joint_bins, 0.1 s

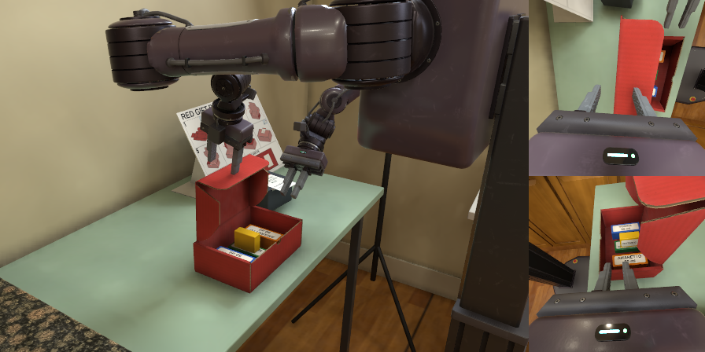R joints 69 62 -108 97 -30 30 32, 410 -153 137, -5 76 -64, 100 6 -1, 20. L joints 84 23 -92 99 -73 -18 75, 495 3 245, 25 -16 -95, -97 -5 -25, 58. Torso joints 848. Base. Camera -161 763 632, 53 -75 -39, -81 -58 1

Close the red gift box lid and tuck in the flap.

122 128 127 131 133 123 126 47 128 128 128 128 128 128 128 135 128 128 128 128
